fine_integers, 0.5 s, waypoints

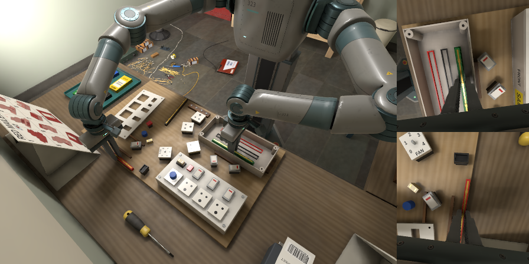R 803 -207 35, 0 0 -100, 100 -1 0, 8. L 524 137 37, 0 0 -100, 100 -1 0, 14. Base. Camera 950 320 727, -48 -39 -79, -60 80 -3
80279,-20701,3540,22328,22079,-55,849,52378,13704,3730,22264,22129,-70,1449,0,0,0

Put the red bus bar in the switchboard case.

80264,-20742,3543,22326,22070,-47,0,55404,13885,10358,20062,24141,-73,1449,3,-10,-3
